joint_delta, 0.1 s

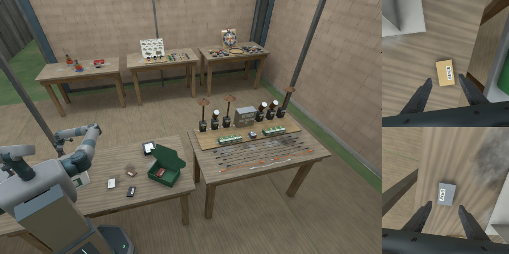R joints 76 32 -93 79 90 -58 -28, 719 -121 87, 12 36 -93, -95 31 0, 72. L joints 74 25 -85 68 77 -83 37, 728 186 82, 0 0 -100, 11 99 0, 72. Torso joints 783. Base. Camera -1000 -240 1474, 57 -50 -65, -66 -75 -1

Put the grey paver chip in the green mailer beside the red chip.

R499499500499499501501500 L499499500498500501499500 B500500500
